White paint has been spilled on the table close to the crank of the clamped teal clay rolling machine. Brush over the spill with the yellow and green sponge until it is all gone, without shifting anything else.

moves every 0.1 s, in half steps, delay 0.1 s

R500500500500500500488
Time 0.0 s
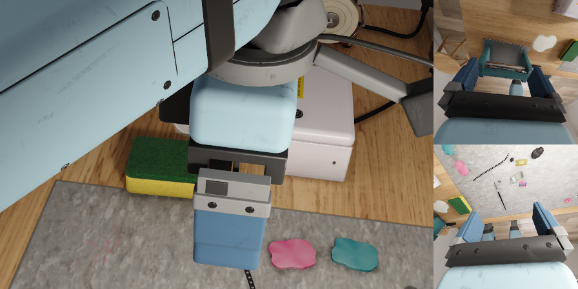C541 R505578325500600500488500401094e430548260 L504578465500600500488500401094e430545532

R499504507
R497508519500500497500
R492518541500498494500
R487530567498498493500
R484540588500498492500
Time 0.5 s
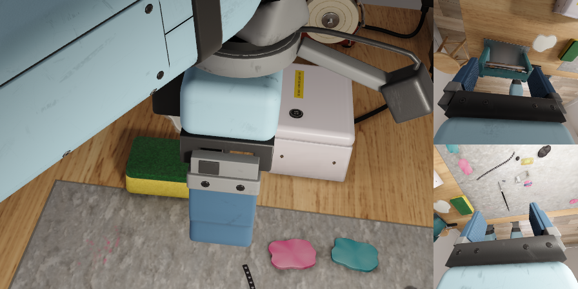C541 R502583336504600499489500401082e432550264 L504578465500600500488500401094e430545532

R483546604499498489500
R480548611498498487500
R478548613499498489500
R480550611499498489500e517534570
R481552610499498489500e516534574
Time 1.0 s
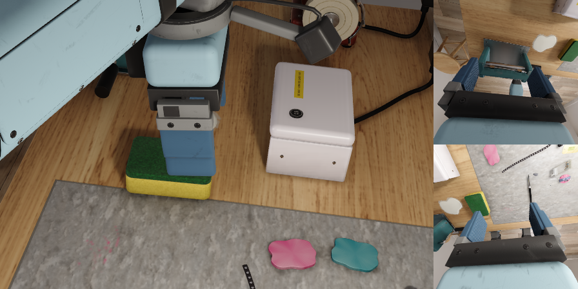C541 R497597367515599498491500400082e437558281 L504578465500600500488500401094e430545532

R482556603499498489500e512532573
R484562588500498492500
R486568571
R488570554500500497500
R493560537
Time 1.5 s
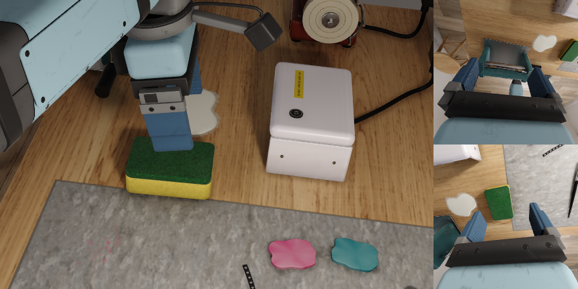C541 R493613387520598498492499400082e439567298 L504578465500600500488500401094e430545532

R495540523
R496522513
hold
hold
hold
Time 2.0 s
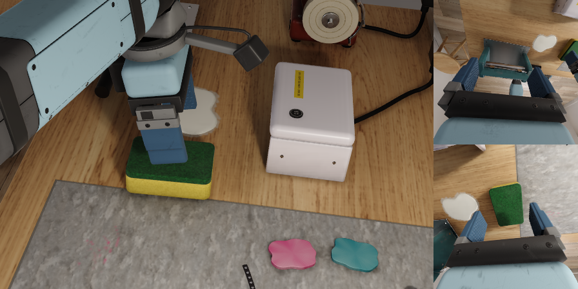C541 R493619390521598498492500400082e438569302 L504578465500600500488500401094e430545532

hold
R499508499
R497518497500498500500
R498530496
R498538496
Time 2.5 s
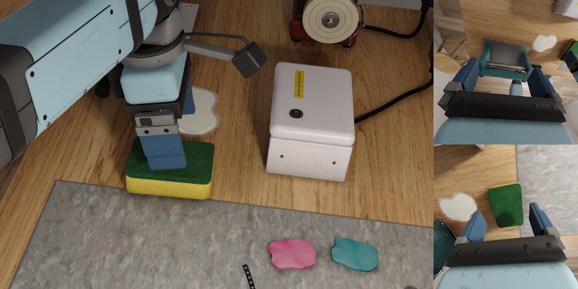C541 R492622390521598498493500400082e438570301 L504578465500600500488500401094e430545532

R499540499e489524503
R499536499
R500528500
R500520500
R500510500
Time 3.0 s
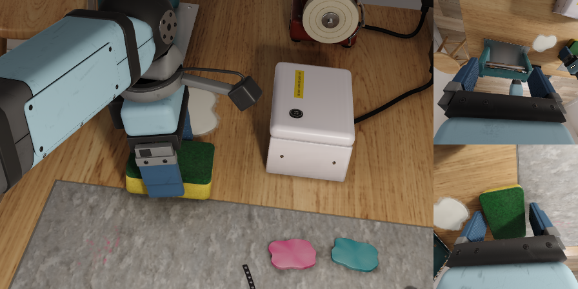C541 R492632389521598498493500400082e436575302 L504578465500600500488500401094e430545532

hold
hold
R500500500500500500466
hold
hold
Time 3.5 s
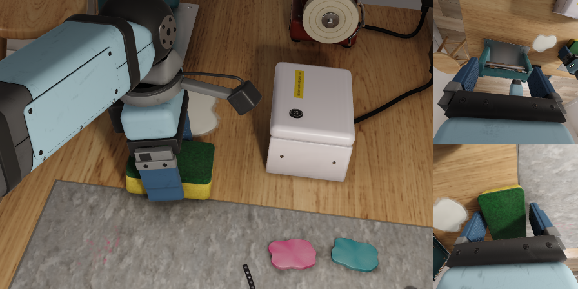C541 R492632389521598498493500400072e435575302 L504578465500600500488500401094e430545532

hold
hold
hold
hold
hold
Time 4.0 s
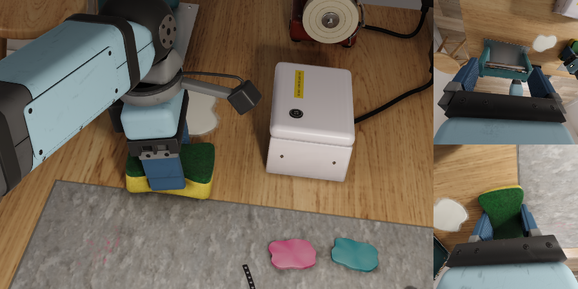C541 R492631389521598498493500400050e435575302 L504578465500600500488500401094e430545532

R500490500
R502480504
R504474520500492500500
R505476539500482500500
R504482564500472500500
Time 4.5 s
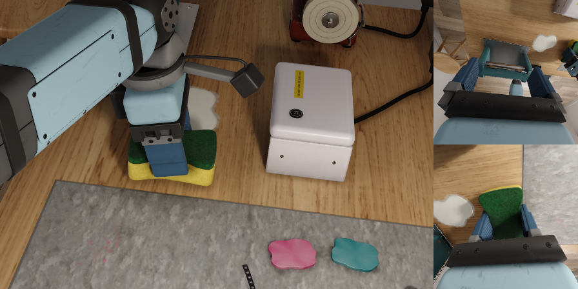C541 R493627394521598500499500400056e437572305 L504578465500600500488500401094e430545532

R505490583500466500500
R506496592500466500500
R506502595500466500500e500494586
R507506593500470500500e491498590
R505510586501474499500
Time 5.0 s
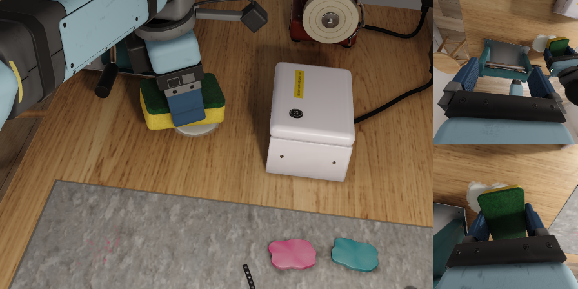C541 R495626418520598506531499405064e438569328 L504578465500600500488500401094e430545532

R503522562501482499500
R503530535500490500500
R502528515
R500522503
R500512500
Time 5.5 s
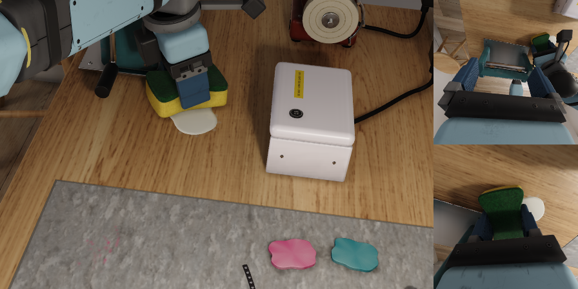C541 R495632428519598508539500408050e436570340 L504578465500600500488500401094e430545532

hold
hold
hold
hold
hold
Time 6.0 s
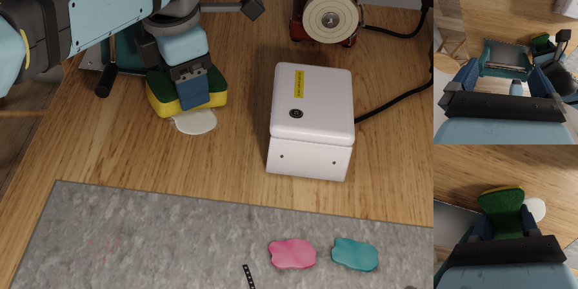C541 R495632428519598508539500408050e436570340 L504578465500600500488500401094e430545532

hold
R507508501
R511510502
R507508498
R501508496
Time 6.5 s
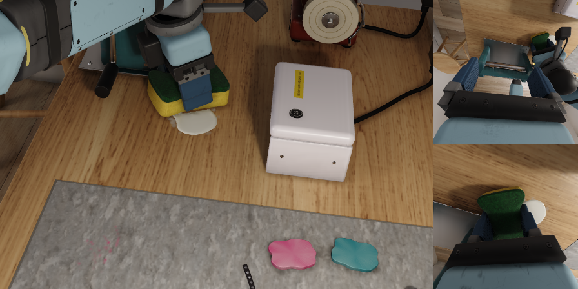C541 R496633428519598508539500408050e435570341 L504578465500600500488500401094e430545532

R494508492
R487508491
R488508492
R491506495
R500508500
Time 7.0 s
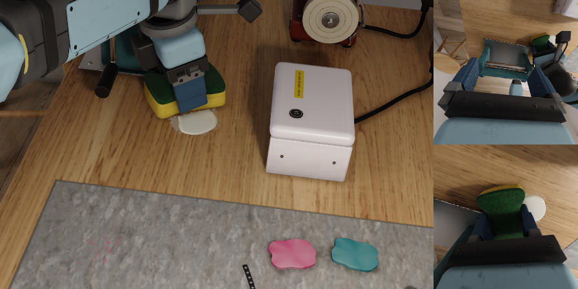C541 R494633427520598508539500408050e436570338 L504578465500600500488500401094e430545532

R507508504
R513506506
R516506504
hold
R501506496
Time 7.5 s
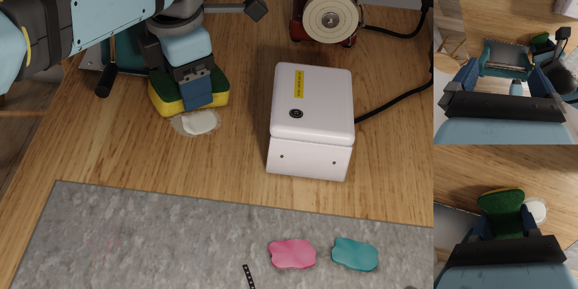C541 R496633428519598508539500408050e435569341 L504578465500600500488500401094e430545532

R492506490
R485508489
R484508491
R488506495
R501506501
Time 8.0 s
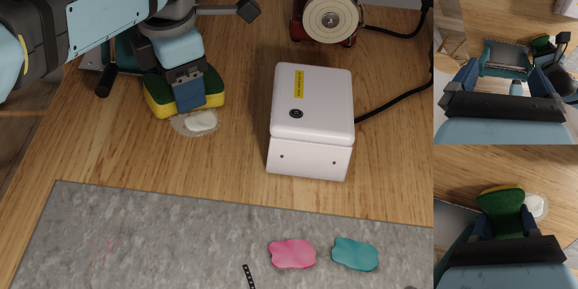C541 R494633427520598508539500408050e436570337 L504578465500600500488500401094e430545532

R512506505
R516506506
R519506506
R513506501
R503506494
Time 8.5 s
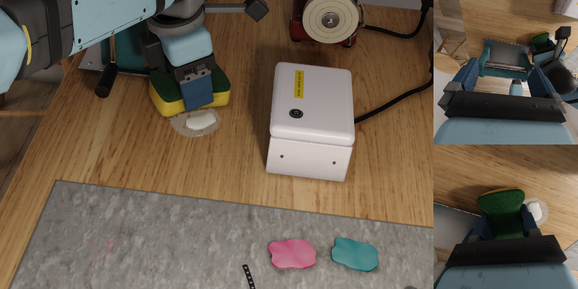C541 R497633428519598508539500408050e435569342 L504578465500600500488500401094e430545532

R490506488
R479506484
R481506488
R489506498
R502506504
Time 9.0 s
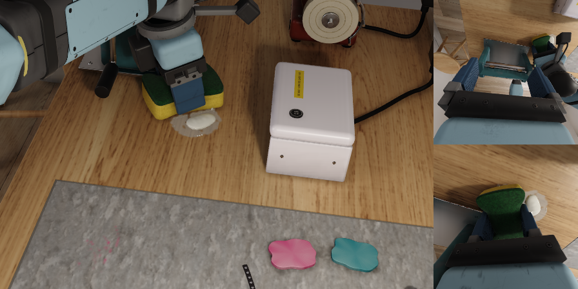C541 R494633427520598508539500408050e436570337 L504578465500600500488500401094e430545532

R512506508
R520506508
R524506506
R515506498
R504506490500502500500
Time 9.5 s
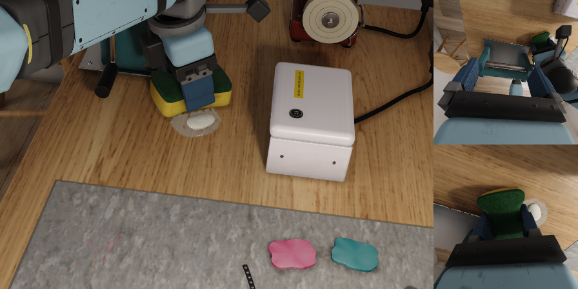C541 R497633428519598508539500408050e436569342 L504578465500600500488500401094e430545532

R488506484
R475506483500502500500e500518465
R477506490
R487506499500498500500
R502508507
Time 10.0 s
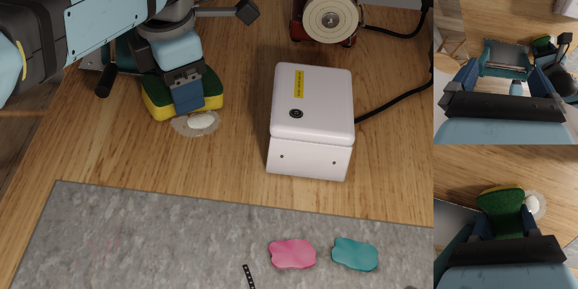C541 R493633426520598508539500408050e436571336 L504578465500600500488500401094e430545532

R513506512
R522506512
R523506505
R517506494500502500500
R505506486500504500500
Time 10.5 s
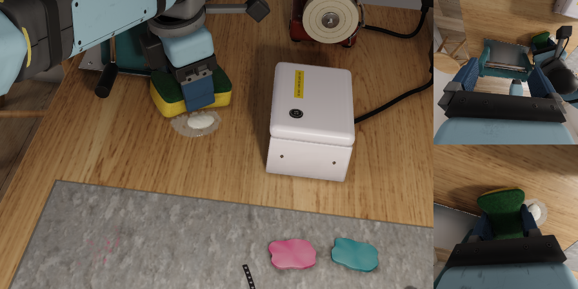C541 R497633427519598508539500408050e435569341 L504578465500600500488500401094e430545532

R488506481
R475506480
R477506490
R486504501499498501500
R494488497
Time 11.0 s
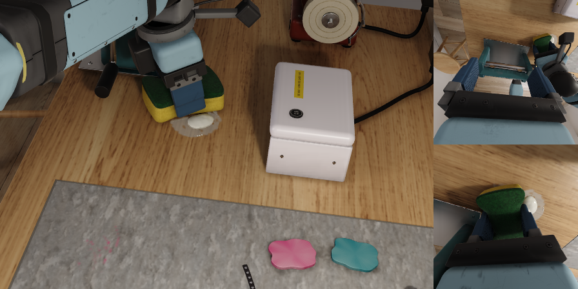C541 R493633425520598508539500408050e436571335 L504578465500600500488500401094e430545532

R504472484499502501500
R525476452500512500500
R535492429500518500500
R526518448501514501500
R508534483
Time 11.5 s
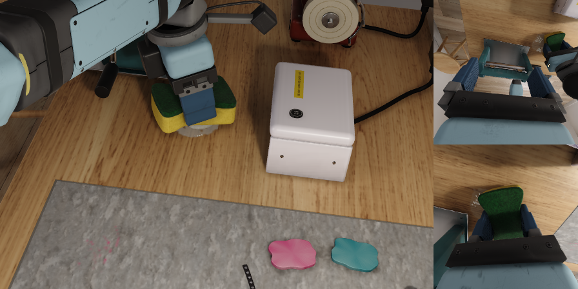C541 R499630414520598506530500405050e438569326 L504578465500600500488500401094e430545532

R499526499e492518503
R500510497
R507508498
R513508504
R510506507
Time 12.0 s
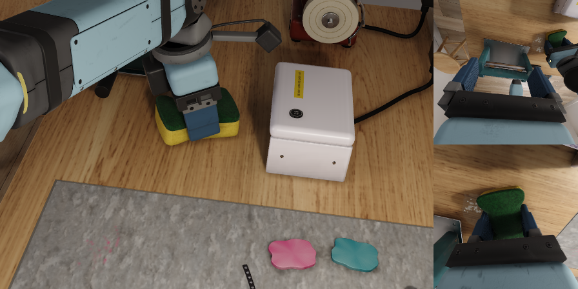C541 R500633414520598507530500404050e438571328 L504578465500600500488500401094e430545532

R505506507
R493506502
R482506499
R480506495
R485506492
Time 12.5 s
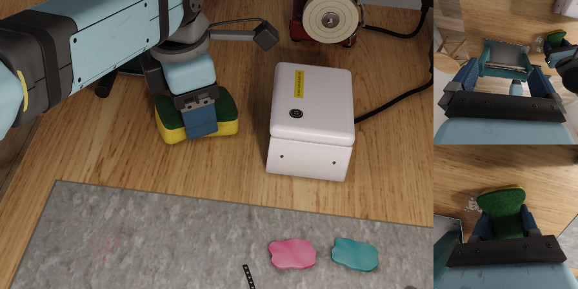C541 R497633414520598506530500404050e438571326 L504578465500600500488500401094e430545532

R498506490
R510506492
R520506499
R524506506
R517506511
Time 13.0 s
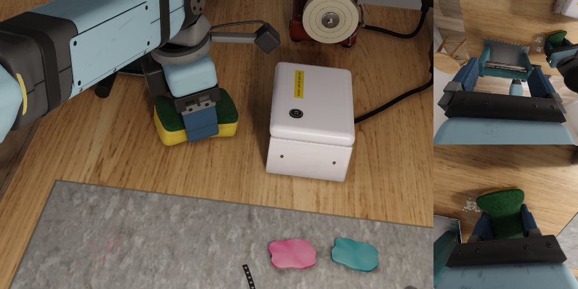C541 R500633414520598507530500404050e438571328 L504578465500600500488500401094e430545532

R506504511
R489504506499498499500
R476506500
R476506494
R482504487501502501500
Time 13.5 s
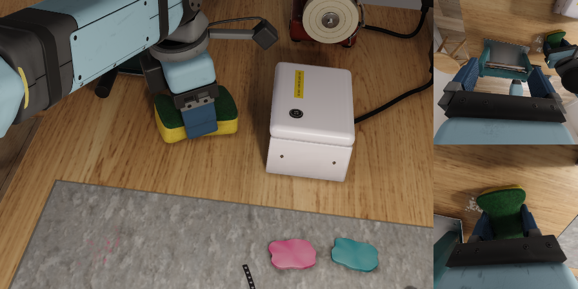C541 R497633414521598506530500405050e438571326 L504578465500600500488500401094e430545532

R497506486
R512506490
R524506498
R530506506
R522504515
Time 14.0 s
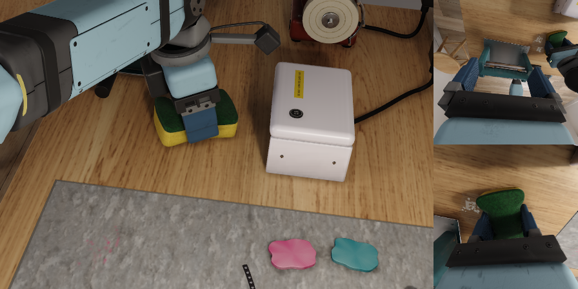C541 R501633414520598506529500404050e438570328 L504578465500600500488500401094e430545532

R506504517499498499500
R501504511
R500506506
hold
hold
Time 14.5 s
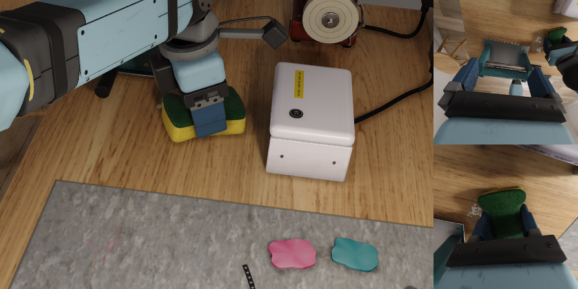C541 R501633415520598506530500405050e438570330 L504578465500600500488500401094e430545532

hold
hold
hold
hold
R490504496
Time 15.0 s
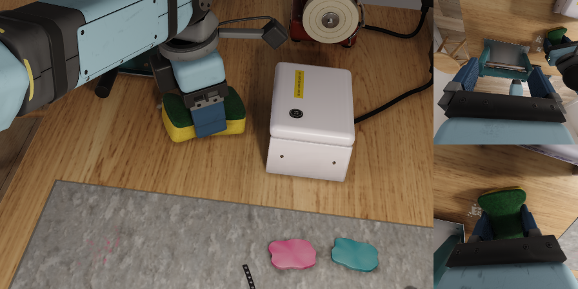C541 R501633415520598506530499405050e438570330 L504578465500600500488500401094e430545532

R481504488501502501500
R477506484e496516469
R477506481
R482506484
R494506486
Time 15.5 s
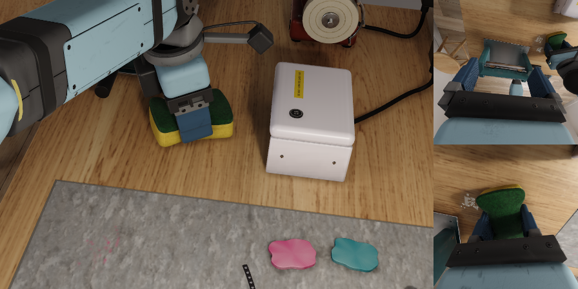C541 R496633412521598507529500404050e437572323 L504578465500600500488500401094e430545532

R504506493
R513506498
R523506505
R529506513
R524504522
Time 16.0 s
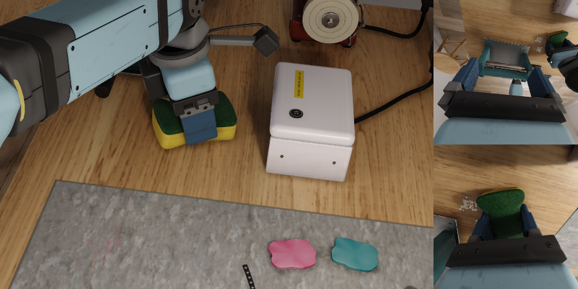C541 R500633413520598507529500404050e438571327 L504578465500600500488500401094e430545532

R513504528499498499500
R501504531500494500500
R492504533500492500500
R477506531500492500500
R466504528500492500500
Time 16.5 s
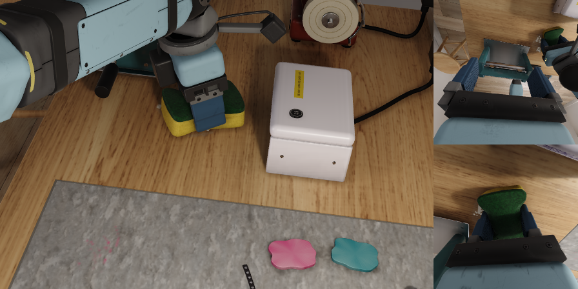C541 R498633421520598507534500406050e437570334 L504578465500600500488500401094e430545532

R464504521500494500500
R468506517500494500500
R478506512
R489504509501498501500
R503504506
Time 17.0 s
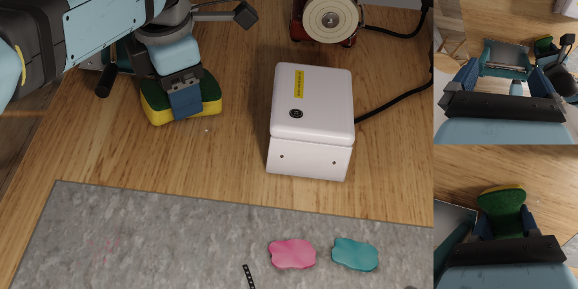C541 R493633424520598508538500407050e437571334 L504578465500600500488500401094e430545532

R513506501
R525504496500502500500
R536504490500506500500
R533506482500508500500
R524506473500506500500e500506492
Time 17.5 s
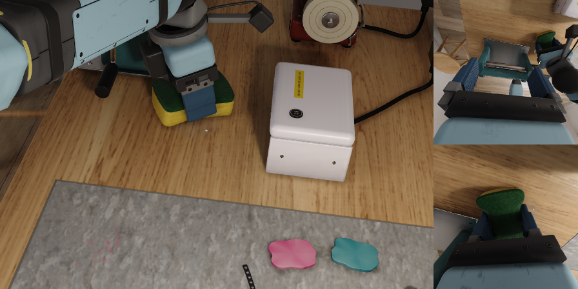C541 R499633422520598507534500406050e437569336 L504578465500600500488500401094e430545532

R515506465500506500500
R507506463500508500500
R494504459
R481504461497504500500
R479506470
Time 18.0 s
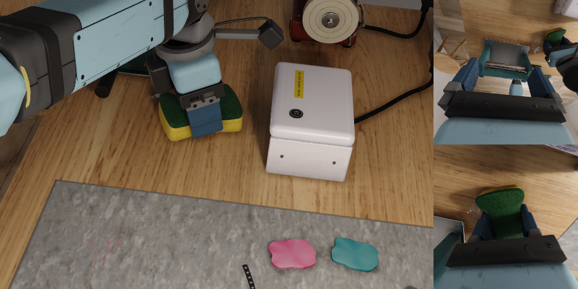C541 R498633412521598506529500404050e438571326 L504578465500600500488500401094e430545532

R481506480
R487506491
R494506503
R501506517499498501500
R508504527
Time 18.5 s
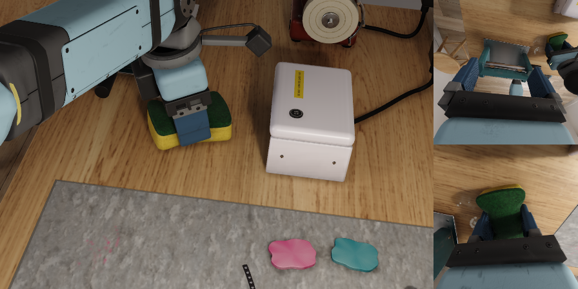C541 R497633412520598506530500405050e438571324 L504578465500600500488500401094e430545532

R516504539501496501500
R522506544501494501500
R515504543500492500500
R503504538500492500500
R493504531500492500500
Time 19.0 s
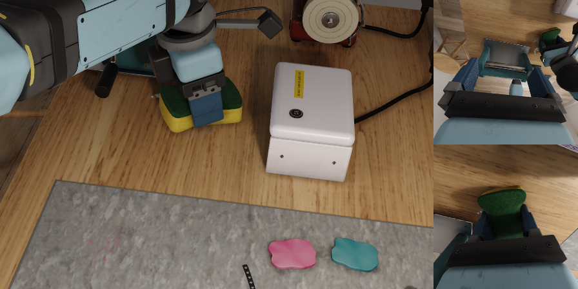C541 R500633423519598507535500406050e437569337 L504578465500600500488500401094e430545532

R487504526
R477506514501496499500
R468506503
R470504494e499516475
R480506487
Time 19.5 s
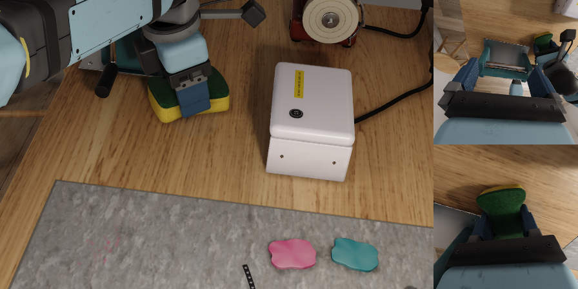C541 R494633425520598508538500407050e436571335 L504578465500600500488500401094e430545532

R492506482500502503500
R503506476500506503500
R516506474499506501500
R526506472499506501500
R536506473499508501500
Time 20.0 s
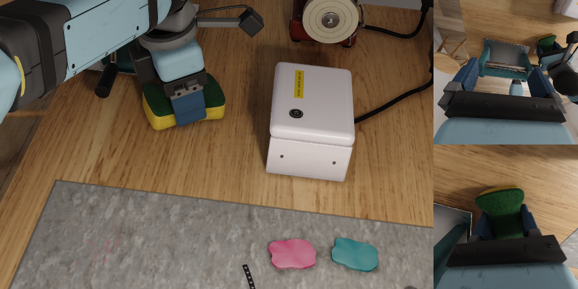C541 R497633419519598507533501406050e437571331 L504578465500600500488500401094e430545532

R538506473499508499500
R531504475499506499500
R521504474
R507506477
R496506483
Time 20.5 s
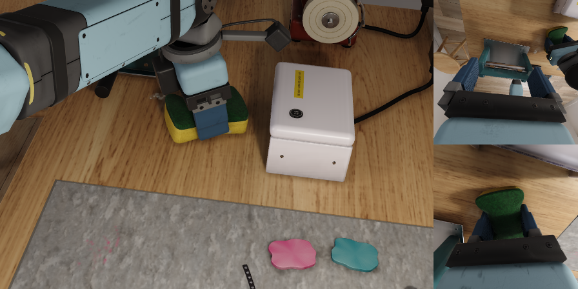C541 R502633413520598507530500405050e438570329 L504578465500600500488500401094e430545532

R481506488
R470506494
R469504504
R474504514
R483506525499496501500e492510517
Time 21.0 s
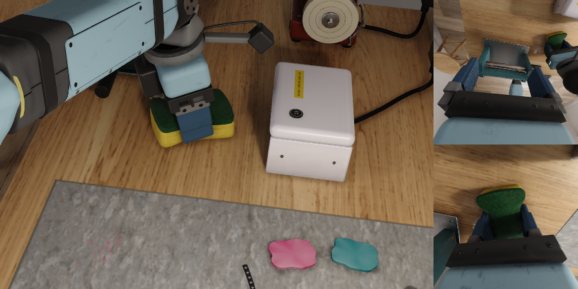C541 R496633414520598506530500405050e438571325 L504578465500600500488500401094e430545532

R489506533501492501500
R500504538501492501500
R512504541500492500500
R518506543500494500500
R519506539500494500500
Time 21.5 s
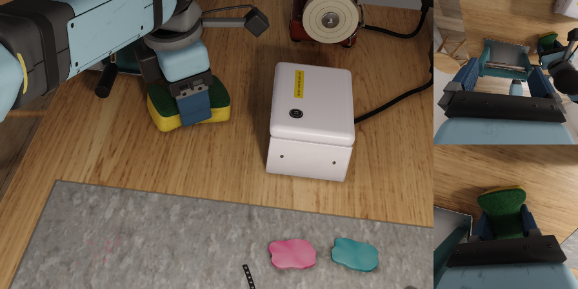C541 R498633424520598507536500407050e436570336 L504578465500600500488500401094e430545532

R513504528
R506504517
hold
hold
R502504504
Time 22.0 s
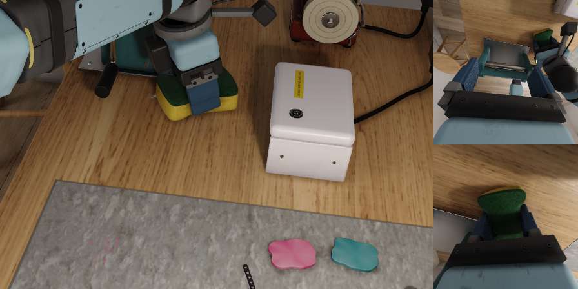C541 R499633427520598507537500407050e436569341 L504578465500600500488500401094e430545532

hold
hold
hold
hold
hold
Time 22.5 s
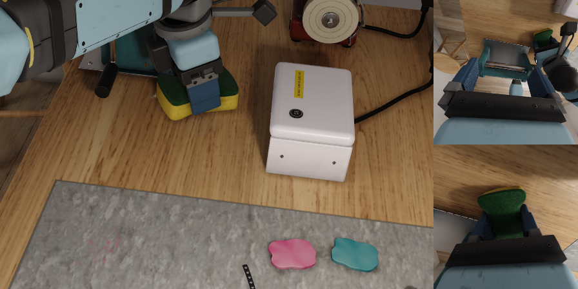C541 R499633427520598507537500407050e436569341 L504578465500600500488500401094e430545532

hold
hold
hold
hold
hold
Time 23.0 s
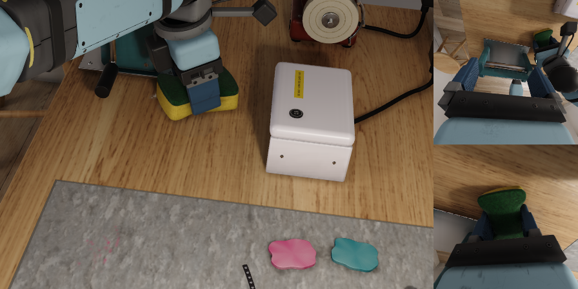C541 R499633427520598508537500407050e436569341 L504578465500600500488500401094e430545532

hold
hold
hold
hold
hold
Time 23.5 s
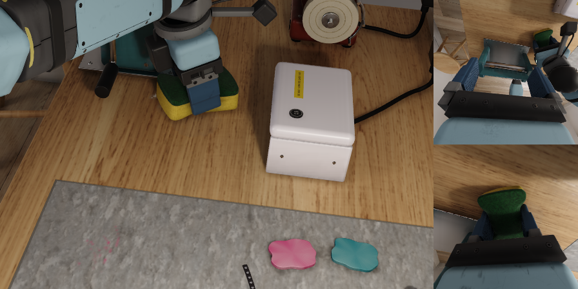C541 R499633427520598508537500407050e436569341 L504578465500600500488500401094e430545532

hold
hold
hold
hold
hold
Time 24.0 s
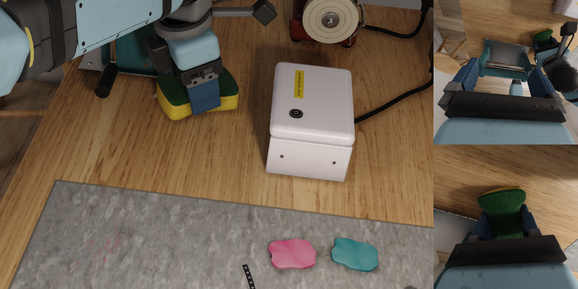C541 R499633427520598508537500407050e436569341 L504578465500600500488500401094e430545532

hold
hold
hold
hold
hold
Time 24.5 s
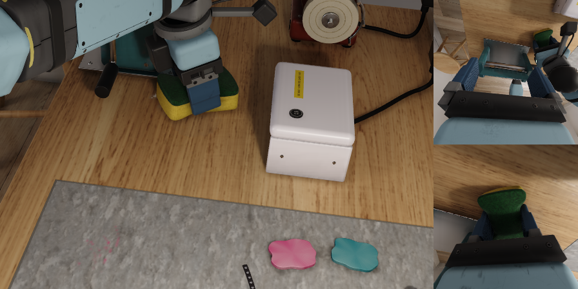C541 R499633427520598508537500407050e436569341 L504578465500600500488500401094e430545532

hold
hold
hold
R500494503
R496484502500498500500
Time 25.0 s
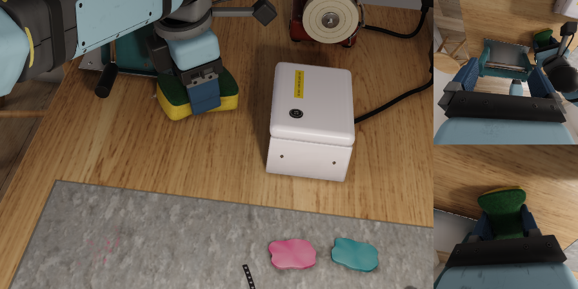C541 R499632427520598508538500407050e436569341 L504578465500600500488500401094e430545532

R479488500
R463498499501496501500
R472510498
R492518500
R506516503
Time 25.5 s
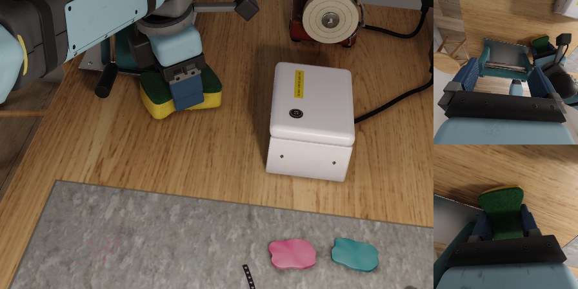C541 R493633427519598509540500408050e436570337 L504578465500600500488500401094e430545532

R510508504
R509506502
R503506500
R493506496
R484506491
